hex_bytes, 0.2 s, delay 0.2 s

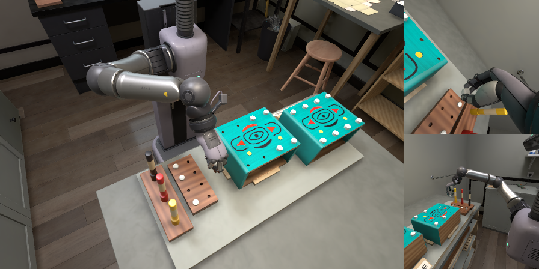R 56 518 295, -1 100 0, 50 1 -87, 10, tips 12 27 105, 20 50 106, 5 50 106, -8 34 49. Base. Camera 708, 4 80 60, 100 -4 0

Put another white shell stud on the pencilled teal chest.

A4088780F800800800FFF800800800800800800800800800800800800800800800
